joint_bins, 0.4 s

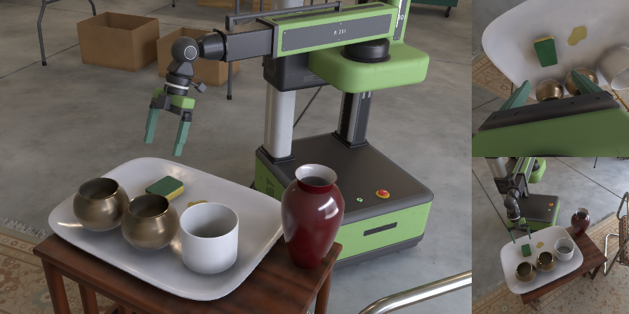R joints 83 122 9 -69 -23, 180 -724 613, 19 -34 -92, 87 49 0, 98. Torso joints 349. Camera 1305 -988 1253, -79 34 -51, 38 92 2

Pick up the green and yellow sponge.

128 128 128 128 128 227 96
